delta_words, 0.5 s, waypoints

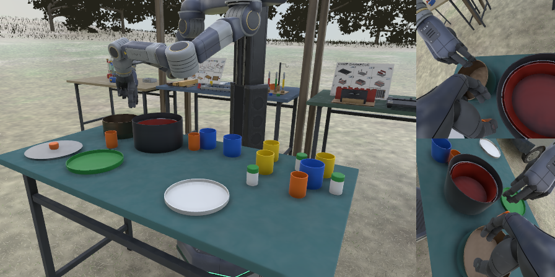R -353 264 1357, -3 99 16, 20 17 -97, 40, tips 15 19 124, 24 74 125, 6 74 125, -10 40 66, -22 39 60. L -319 248 1171, 5 98 -17, 20 -18 -96, 40, tips 15 -19 124, 23 -74 126, 6 -74 125, -10 -40 66, -21 -39 60. Base. Camera 426, 0 32 95, 100 0 0

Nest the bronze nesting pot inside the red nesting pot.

R left 83 down 33 away 59 ccw 3 close 1t500500500m500500500r500501500l500501500 L left 72 down 46 away 60 ccw 3t500500500i500501499m500500500r500500500l500500500 B500500500
